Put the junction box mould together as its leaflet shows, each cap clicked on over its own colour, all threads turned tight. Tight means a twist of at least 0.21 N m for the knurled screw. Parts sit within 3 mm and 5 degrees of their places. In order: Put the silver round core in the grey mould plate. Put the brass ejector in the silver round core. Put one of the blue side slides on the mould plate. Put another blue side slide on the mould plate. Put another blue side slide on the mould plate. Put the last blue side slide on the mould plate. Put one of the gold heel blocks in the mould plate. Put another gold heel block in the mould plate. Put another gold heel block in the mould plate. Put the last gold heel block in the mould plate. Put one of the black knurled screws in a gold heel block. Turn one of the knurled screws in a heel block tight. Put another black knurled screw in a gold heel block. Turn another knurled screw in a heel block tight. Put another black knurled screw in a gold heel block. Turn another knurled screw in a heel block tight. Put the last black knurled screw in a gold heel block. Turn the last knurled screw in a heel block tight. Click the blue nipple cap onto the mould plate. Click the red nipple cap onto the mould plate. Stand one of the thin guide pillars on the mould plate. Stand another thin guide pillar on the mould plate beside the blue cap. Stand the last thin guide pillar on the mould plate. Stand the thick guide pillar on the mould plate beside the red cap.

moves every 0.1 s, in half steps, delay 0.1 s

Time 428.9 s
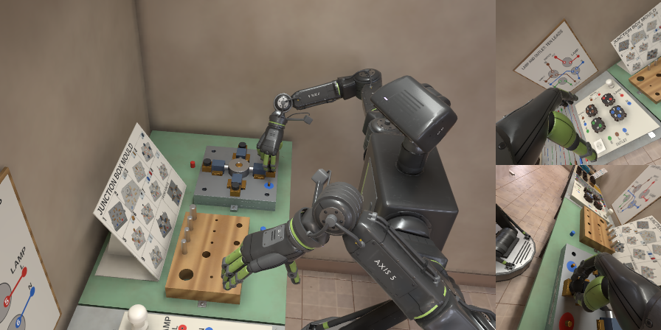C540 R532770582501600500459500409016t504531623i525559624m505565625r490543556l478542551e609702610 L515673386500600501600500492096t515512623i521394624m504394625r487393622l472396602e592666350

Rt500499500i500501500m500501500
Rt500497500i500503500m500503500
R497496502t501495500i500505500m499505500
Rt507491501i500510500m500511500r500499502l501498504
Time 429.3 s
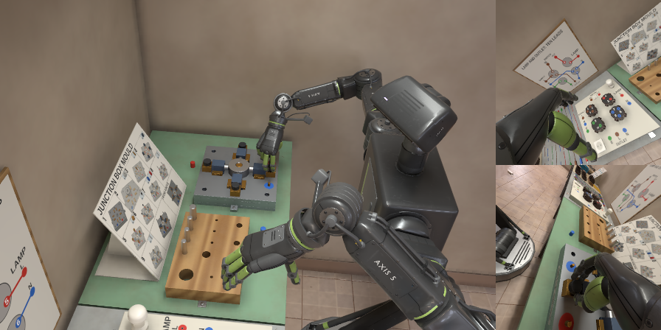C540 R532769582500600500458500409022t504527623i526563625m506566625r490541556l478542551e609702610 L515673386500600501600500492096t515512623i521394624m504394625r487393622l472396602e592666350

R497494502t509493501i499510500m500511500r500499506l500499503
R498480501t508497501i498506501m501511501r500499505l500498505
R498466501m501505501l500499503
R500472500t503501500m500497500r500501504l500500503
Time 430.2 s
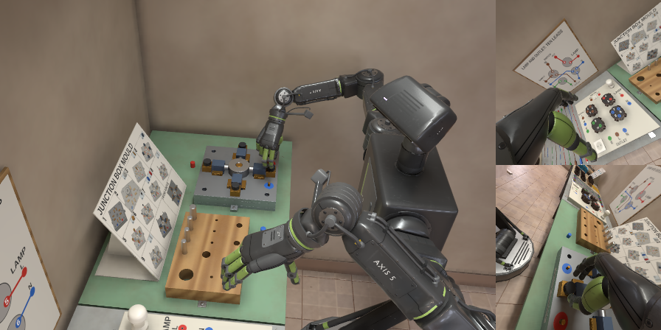C540 R531764582500600500458500409036t515521624i524572626m506573625r490541565l478540558e610701610 L514673386500600501600500492096t515512623i521394624m504394625r487393622l472396602e592666350

R496474464500494500500t500502500i500498500m500498500r500499500
R493478430500488500500t501508499i500496499m500496499r500500499
R490488405500484500500t500498500i500501500m500501500r500500501
R486498389500480500500t500498500m500500501
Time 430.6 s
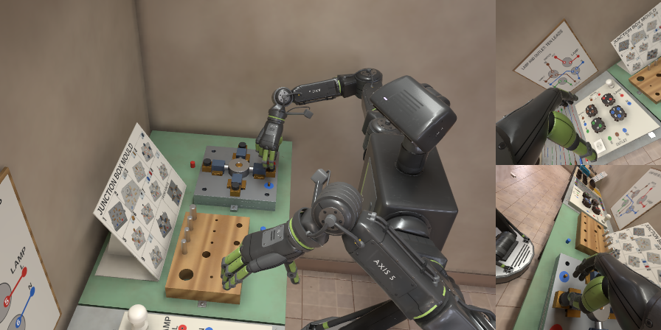C540 R530760571500600500463500407027t515527624i524568625m506569625r490540565l478540559e605701610 L515673386500600501600500492096t515512623i521394624m504394625r487393622l472396602e592666350

R485504384500480500500t500497501m500501501
R486514386500480500500e420490492 Le500500500
R487524388500480500500
R487532391501482502500
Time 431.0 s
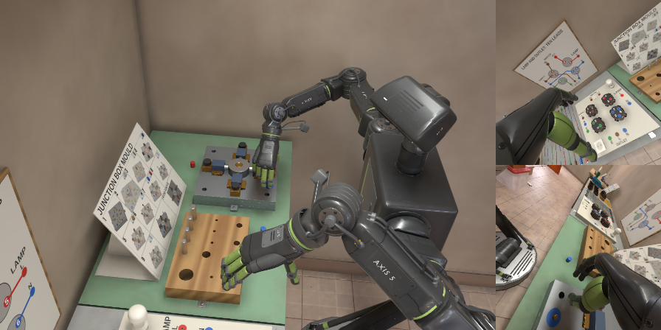C540 R526762547500600501478501403032t515523624i524570625m506571626r490540566l478540559e588699608 L514673386500600501600500492096t515512623i521394624m504394625r487393622l472396602e592666350

R489540394500482500500
R490542409498484501500
R492546429498488501500
R497544458
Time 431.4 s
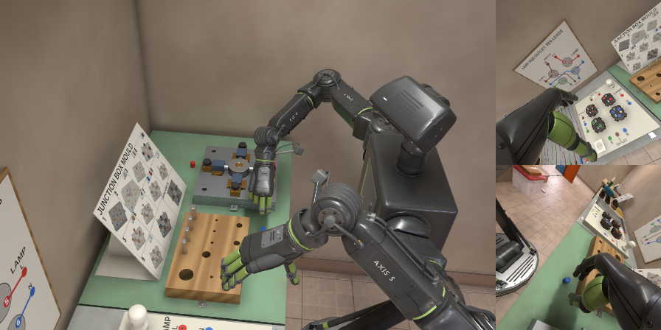C540 R524771525500600501490501400032t515524625i524570625m506571626r490540566l478540559e569702602 L514673386500600501600500492096t515512623i521394624m504394625r487393622l472396602e592666350

R500538484498498501500e476512486
R502528499e489506492
R501520502
R501514502
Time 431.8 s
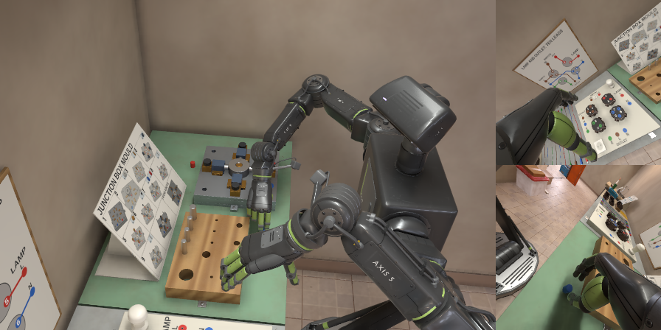C540 R523778521500600500492500400032t515524625i524570625m506571626r490540566l478540559e565704600 L514673386500600501600500492096t515512623i521394624m504394625r487393622l472396602e592666350

R503508501
hold
hold
R501498502
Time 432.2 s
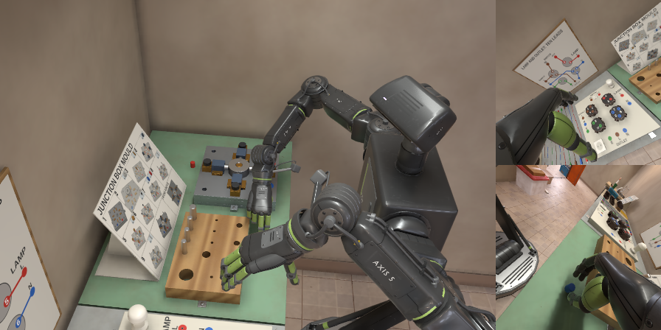C540 R523780521500600500492500400032t515524625i524570625m506571626r490540566l478540559e565704600 L514673386500600501600500492096t515512623i521394624m504394625r487393622l472396602e592666350

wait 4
R501508502
R501518502
R503524501
R501522502
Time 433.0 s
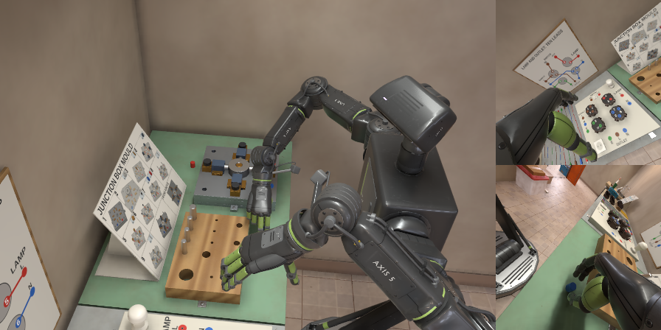C540 R523783521500600500492500400032t515524625i524570625m506571626r490540566l478540559e565706599 L514673386500600501600500492096t515512623i521394624m504394625r487393622l472396602e592666350

R501514502
hold
R502498499
hold
